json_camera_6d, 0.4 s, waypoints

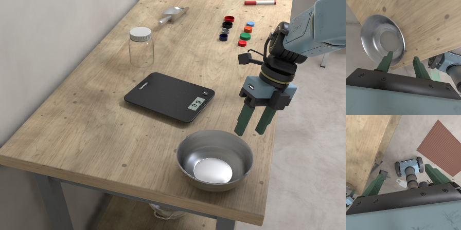R 530 -406 1037, 0 78 63, 88 -30 37, 110. L 174 31 844, -29 84 46, 83 -2 56, 55. Camera 1548, 0 -78 -63
{"right": {"position": [0.530, -0.406, 1.037], "rotation": [-0.476, -0.549, 0.687, 0.880, -0.300, 0.369], "gripper": 0.110}, "left": {"position": [0.174, 0.031, 0.844], "rotation": [-0.475, -0.547, 0.689, 0.830, -0.019, 0.558], "gripper": 0.055}}

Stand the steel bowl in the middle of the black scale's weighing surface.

{"right": {"position": [0.530, -0.406, 1.037], "rotation": [-0.475, -0.549, 0.687, 0.880, -0.300, 0.369], "gripper": 0.110}, "left": {"position": [0.164, 0.053, 0.858], "rotation": [-0.475, -0.541, 0.694, 0.832, -0.019, 0.555], "gripper": 0.048}}
